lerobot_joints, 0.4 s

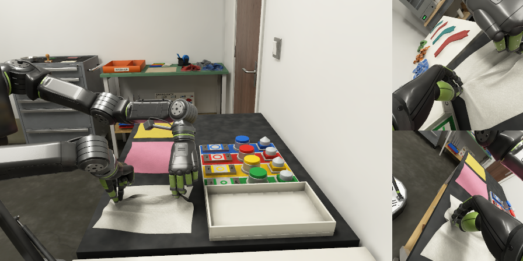R joints 78 -5 -85 44 -66 71 105, 506 130 31, 2 4 -100, -43 90 2, 0, tips 16 44 124, 24 54 126, 6 50 125, -10 41 61, -22 40 55. L joints 67 19 -30 37 69 -79 -67, 663 216 44, 7 1 -100, -40 92 -2, 0, tips 18 -47 123, 24 -60 125, 6 -42 123, -11 -43 56, -22 -41 51. Torso joints 395. Base. Camera 1007 -333 494, -43 82 -38, 89 46 -2
{"right_j1.pos": 78.4, "right_j2.pos": -4.7, "right_j3.pos": -84.9, "right_j4.pos": 44.0, "right_j5.pos": -66.2, "right_j6.pos": 70.6, "right_j7.pos": 104.9, "right_grip.pos": 0, "right_thumb_x.pos": 16.1, "right_thumb_y.pos": 43.9, "right_thumb_z.pos": 124.2, "right_index_x.pos": 23.6, "right_index_y.pos": 54.0, "right_index_z.pos": 125.5, "right_middle_x.pos": 6.1, "right_middle_y.pos": 50.5, "right_middle_z.pos": 125.4, "right_ring_x.pos": -9.8, "right_ring_y.pos": 40.9, "right_ring_z.pos": 60.9, "right_little_x.pos": -21.6, "right_little_y.pos": 39.6, "right_little_z.pos": 55.4, "left_j1.pos": 67.3, "left_j2.pos": 19.0, "left_j3.pos": -30.5, "left_j4.pos": 37.3, "left_j5.pos": 68.6, "left_j6.pos": -79.2, "left_j7.pos": -66.6, "left_grip.pos": 0, "left_thumb_x.pos": 17.8, "left_thumb_y.pos": -46.8, "left_thumb_z.pos": 123.2, "left_index_x.pos": 24.1, "left_index_y.pos": -59.6, "left_index_z.pos": 125.0, "left_middle_x.pos": 5.9, "left_middle_y.pos": -42.0, "left_middle_z.pos": 122.9, "left_ring_x.pos": -10.6, "left_ring_y.pos": -42.6, "left_ring_z.pos": 56.0, "left_little_x.pos": -22.2, "left_little_y.pos": -41.4, "left_little_z.pos": 50.8, "t1.pos": 395.0, "forward.pos": 0.0, "left.pos": 0.0, "turn_left.pos": 0.0}

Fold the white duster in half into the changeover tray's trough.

{"right_j1.pos": 78.8, "right_j2.pos": -2.5, "right_j3.pos": -83.4, "right_j4.pos": 46.7, "right_j5.pos": -64.7, "right_j6.pos": 71.5, "right_j7.pos": 104.9, "right_grip.pos": 70, "right_thumb_x.pos": 14.9, "right_thumb_y.pos": -1.0, "right_thumb_z.pos": 126.1, "right_index_x.pos": 26.3, "right_index_y.pos": 95.3, "right_index_z.pos": 127.1, "right_middle_x.pos": 7.2, "right_middle_y.pos": 94.4, "right_middle_z.pos": 127.9, "right_ring_x.pos": -9.8, "right_ring_y.pos": 39.4, "right_ring_z.pos": 63.9, "right_little_x.pos": -21.1, "right_little_y.pos": 39.6, "right_little_z.pos": 56.9, "left_j1.pos": 67.3, "left_j2.pos": 19.0, "left_j3.pos": -30.5, "left_j4.pos": 37.3, "left_j5.pos": 68.6, "left_j6.pos": -79.2, "left_j7.pos": -66.6, "left_grip.pos": 0, "left_thumb_x.pos": 15.7, "left_thumb_y.pos": -53.1, "left_thumb_z.pos": 120.4, "left_index_x.pos": 23.1, "left_index_y.pos": -54.2, "left_index_z.pos": 123.3, "left_middle_x.pos": 5.2, "left_middle_y.pos": -40.7, "left_middle_z.pos": 122.1, "left_ring_x.pos": -10.8, "left_ring_y.pos": -42.8, "left_ring_z.pos": 55.7, "left_little_x.pos": -21.8, "left_little_y.pos": -41.4, "left_little_z.pos": 50.7, "t1.pos": 395.0, "forward.pos": 0.0, "left.pos": 0.0, "turn_left.pos": 0.0}
